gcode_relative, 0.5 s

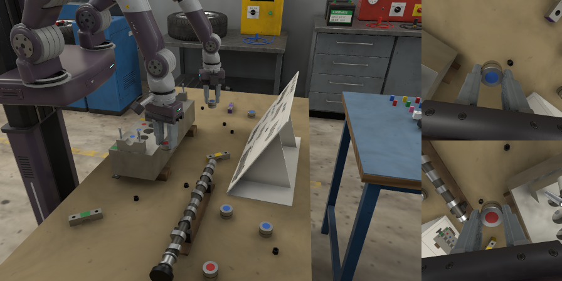R 415 -262 165, 0 -1 -100, -91 41 -1, 33. L 506 178 114, 0 1 -100, 96 29 0, 33. Base. Camera 617 -1061 627, -8 87 -49, 100 9 0

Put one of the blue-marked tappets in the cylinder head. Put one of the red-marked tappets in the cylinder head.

T1 G91 G1 X-29.0 Y98.4 Z44.9 A0.1 B0.2 C7.6 S0.4
T2 G91 G1 X-36.7 Y-71.4 Z53.7 A-0.2 B0.0 C-11.0 S0.2
